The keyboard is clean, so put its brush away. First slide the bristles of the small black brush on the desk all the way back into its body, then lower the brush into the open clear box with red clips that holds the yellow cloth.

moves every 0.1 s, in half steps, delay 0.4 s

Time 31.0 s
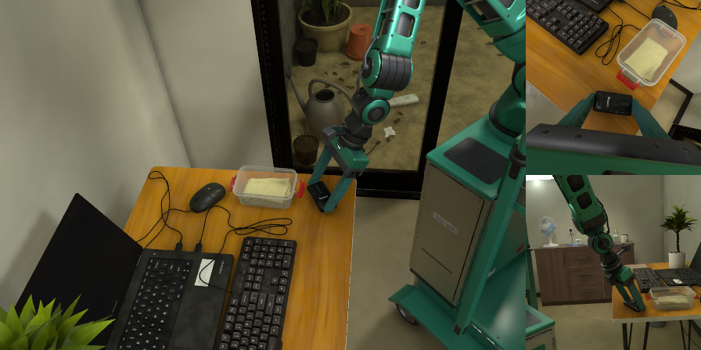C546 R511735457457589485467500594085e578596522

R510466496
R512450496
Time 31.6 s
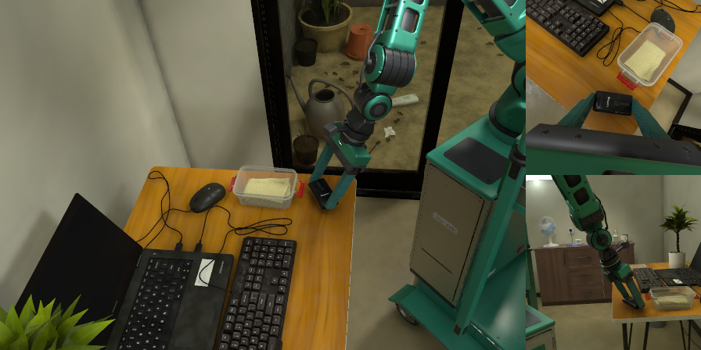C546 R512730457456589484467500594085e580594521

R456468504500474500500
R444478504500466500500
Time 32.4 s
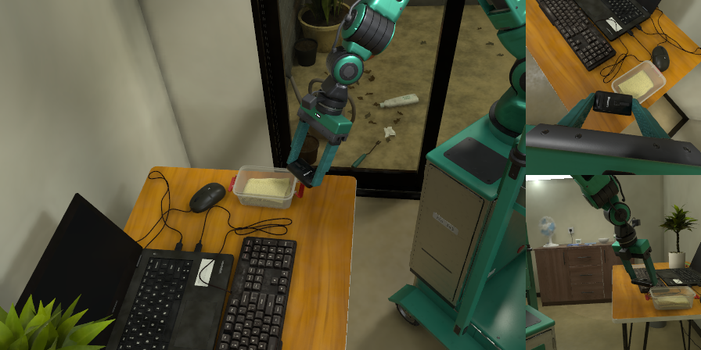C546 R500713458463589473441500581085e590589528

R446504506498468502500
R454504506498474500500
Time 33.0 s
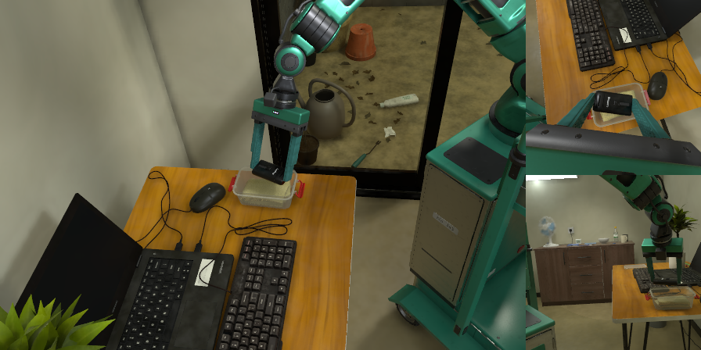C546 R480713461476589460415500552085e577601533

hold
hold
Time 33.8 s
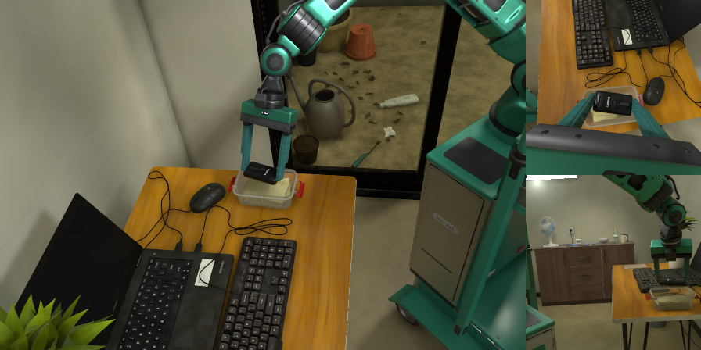C546 R476715462478589459411500546085e573605532

R502534498
R502524498
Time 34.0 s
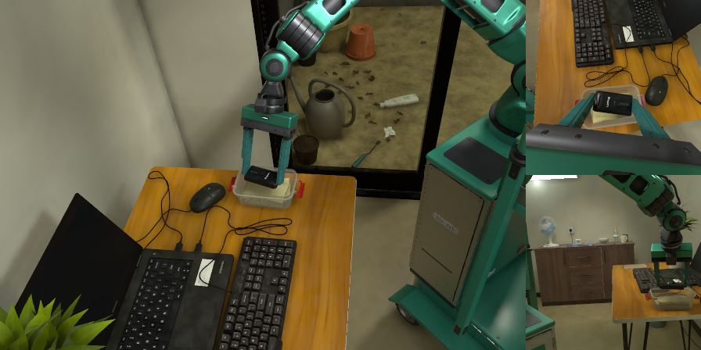C546 R476719462480589459411500545085e571607532

R500516498
R500508500
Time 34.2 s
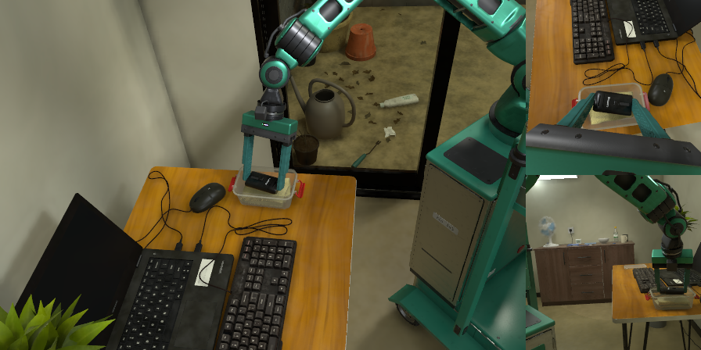C546 R476725462480589459411501545085e568611533

hold
hold
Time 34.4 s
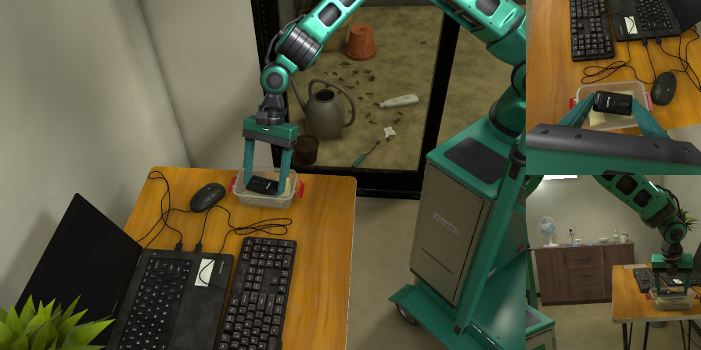C546 R476728462480589459411500545085e567612533

hold
R502500498500500500510
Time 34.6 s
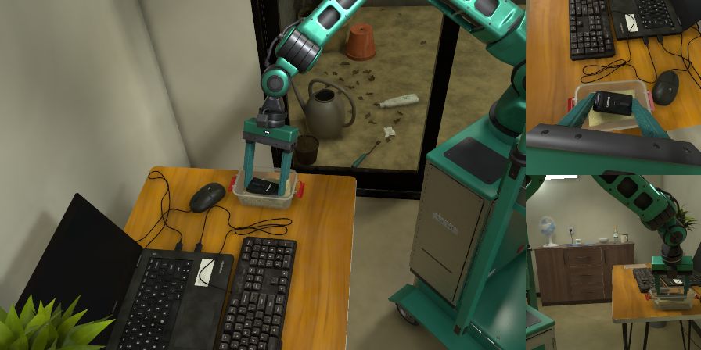C546 R476729462480589459411500545085e567612533

R502500498500500500507
hold
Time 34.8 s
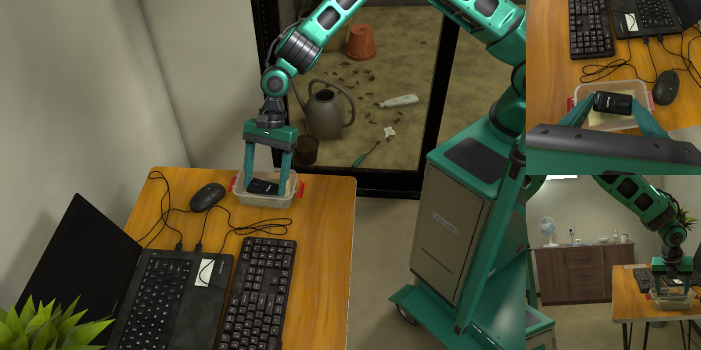C546 R476729462480589459411500545085e567613533

hold
hold
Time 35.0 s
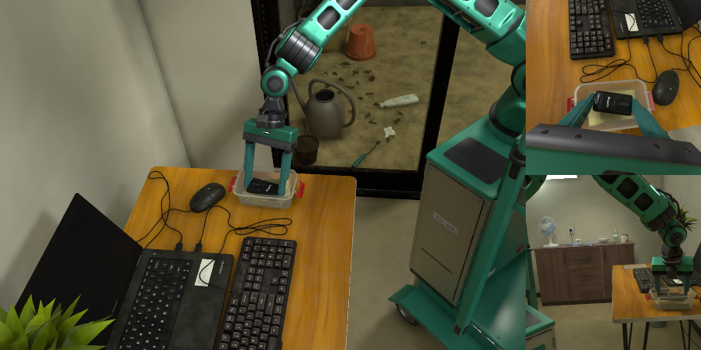C546 R476729462480589459411500545085e567613533

hold
hold
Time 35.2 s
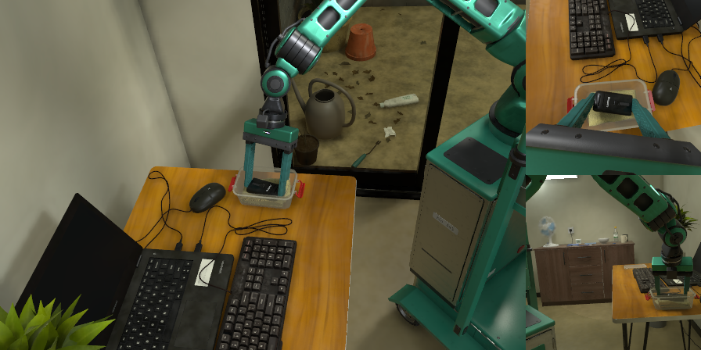C546 R476730462480589458411500545085e567613533

hold
R500494498
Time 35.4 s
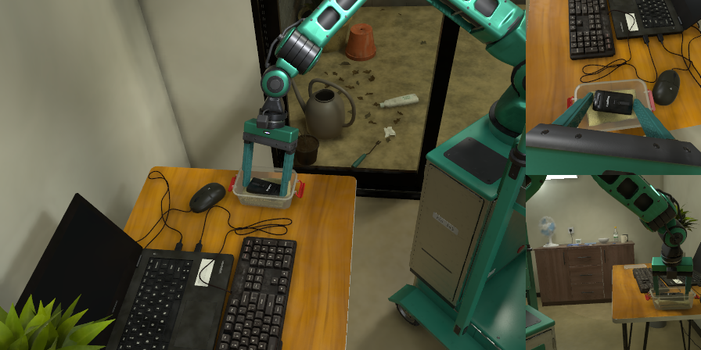C546 R476730462480589459411500545092e567613533

R500486498
R502472498
R502458498
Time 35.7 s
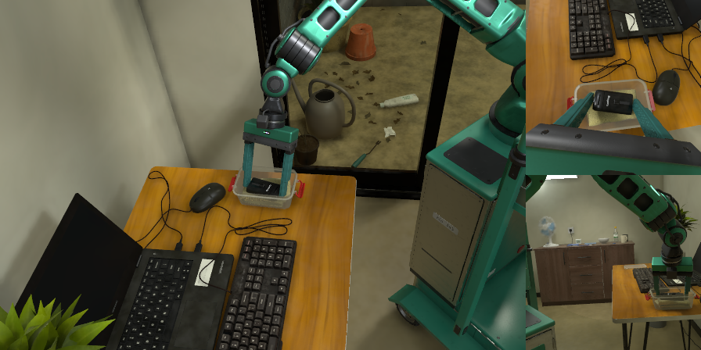C546 R476730462480589459411500545092e567613533

R502446502
R504436506
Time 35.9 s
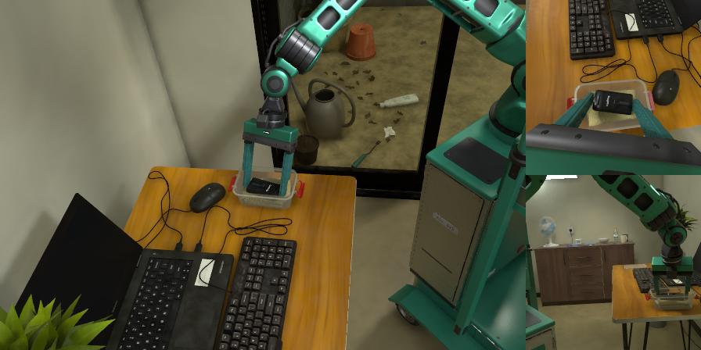C546 R476729462480589459411500545092e567612533

R509426516
R515418525
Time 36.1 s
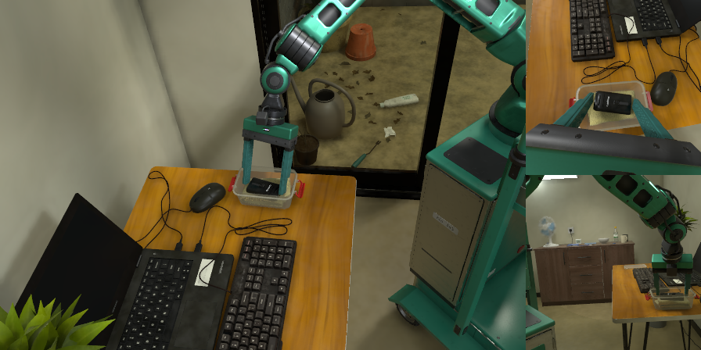C546 R476726462480589459411500545092e568611533

R519416533
R521418535
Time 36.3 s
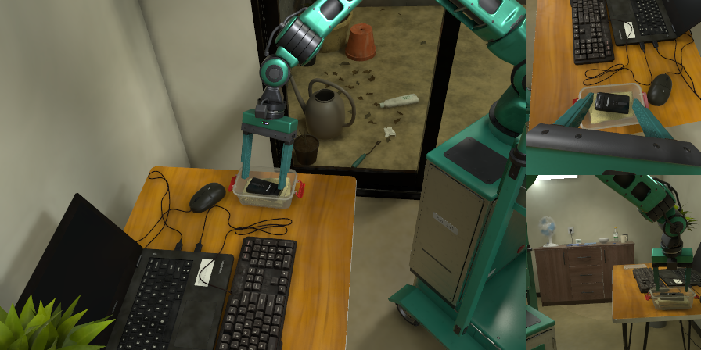C546 R476720462480589459411500545092e570609533

R517434531
R511454518
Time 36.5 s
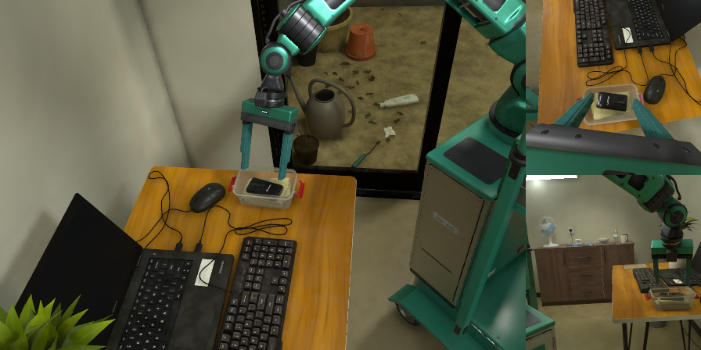C546 R477713464479589459411500545092e573605533

R508474508
hold
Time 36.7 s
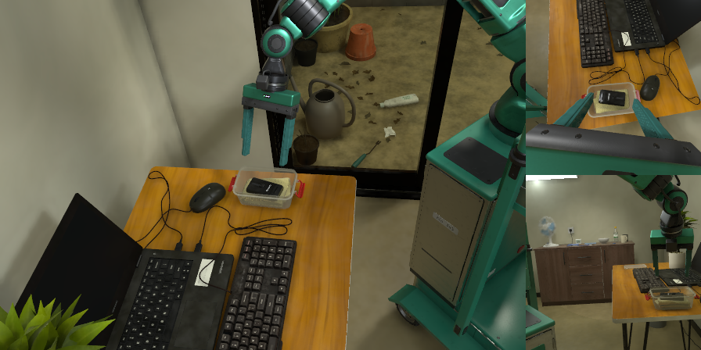C546 R479704468479589459411500545092e578600534

hold
hold
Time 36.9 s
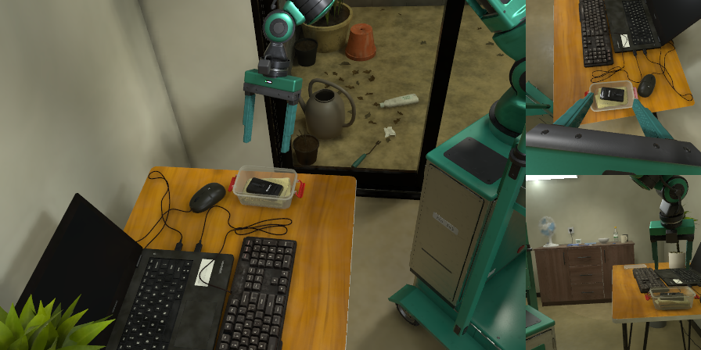C546 R480698471479589459411500545092e583597535

hold
hold
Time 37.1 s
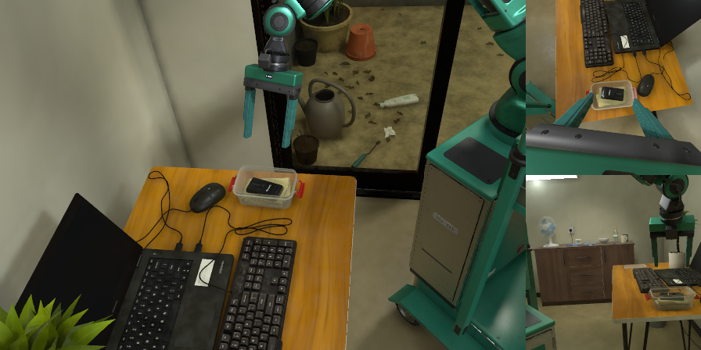C546 R481696472480589459411500545092e585595535

hold
hold
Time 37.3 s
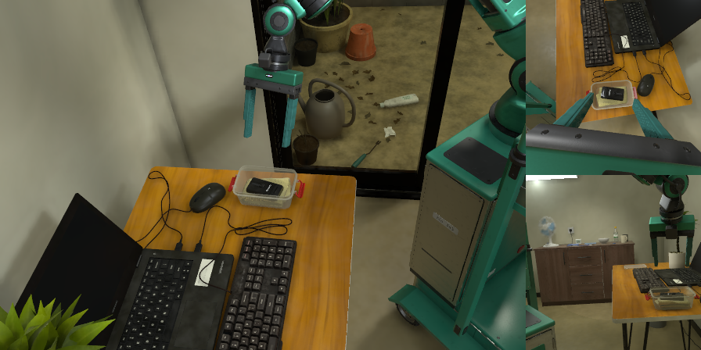C546 R481696472480589459411500545092e585595535

hold
hold
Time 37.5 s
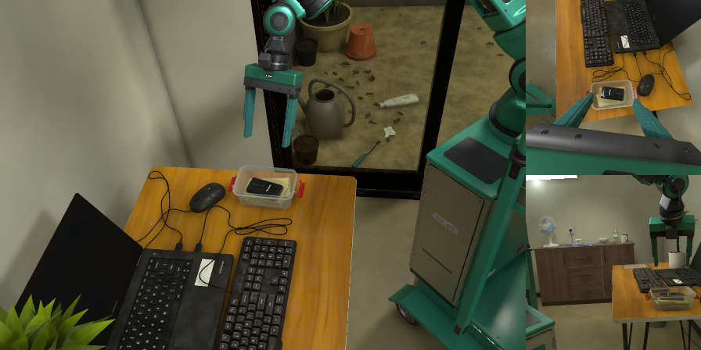C546 R481696472480589459411500545092e585595535

hold
hold
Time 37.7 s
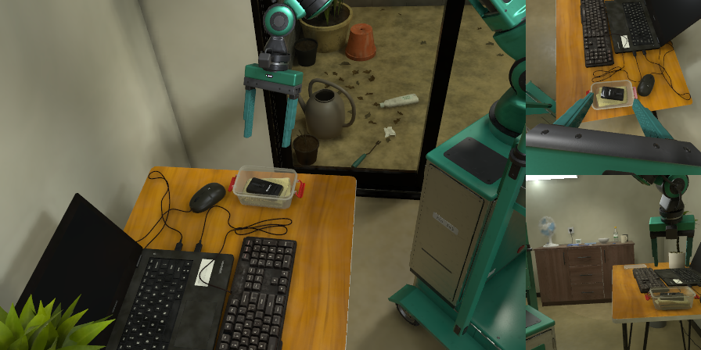C546 R481696472480589459411500545092e585595535

hold
hold
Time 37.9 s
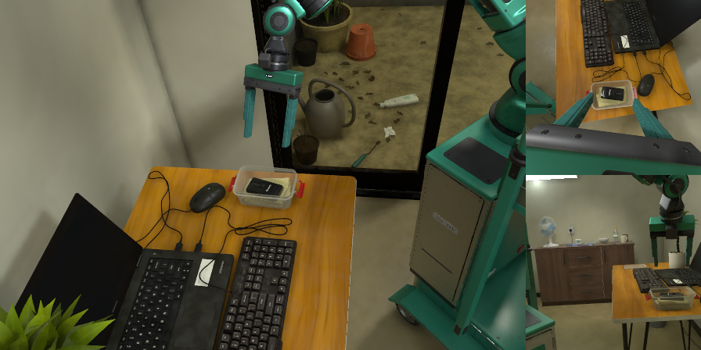C546 R481696472480589459411500545092e585595535

done
